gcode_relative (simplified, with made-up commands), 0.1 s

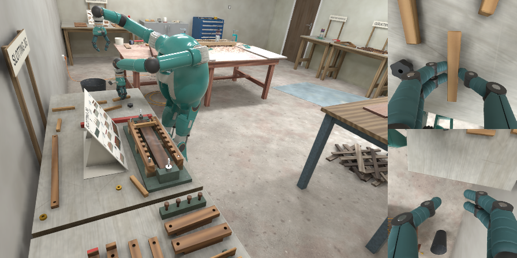R 397 -373 323, 0 1 -100, 100 -9 0, 38, tips 0 -28 145, 12 27 147, -12 27 147. L 401 -139 41, 1 3 -100, -4 -100 -3, 13, tips 0 17 145, 12 -14 146, -12 -13 146. Base. Camera 1143 1280 721, -63 -59 -51, -71 70 8

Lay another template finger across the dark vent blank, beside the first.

T2 G91 G1 X6.3 Y21.5 Z9.2 A0.0 B-0.1 C-0.9 S0.0
